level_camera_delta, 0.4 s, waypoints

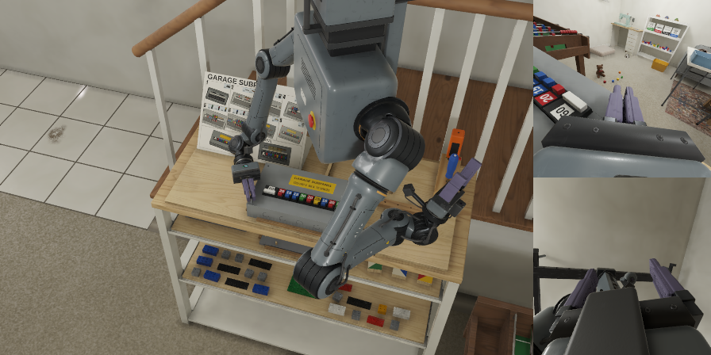R 450 1045 1010, 37 -92 8, 58 30 75, 94. L -96 1525 1377, 19 21 -96, -98 0 -19, 8. Base. Camera 1625, -2 72 69, 100 3 0

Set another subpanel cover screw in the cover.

L500504500500500498498
